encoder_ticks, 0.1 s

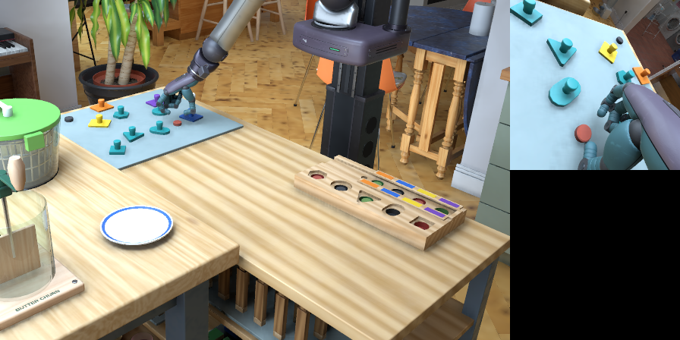R joints -9 68 -38 107 -25 -22 73, 509 -216 38, 0 0 -100, 72 -69 0, 23, tips 17 20 107, 17 73 107, 6 44 74, -10 40 66, -21 39 59. Torso joints 845. Base. Camera 1576 1157 751, -64 -62 -46, -71 70 4
1941,2825,1617,3270,1759,1802,2873,23,17,20,107,17,73,107,6,44,74,-10,40,66,-21,39,59,845,0,0,2048

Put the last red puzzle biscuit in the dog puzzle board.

1941,2839,1618,3262,1771,1802,2876,24,17,20,107,16,74,107,6,44,75,-10,40,66,-22,39,59,845,0,0,2048
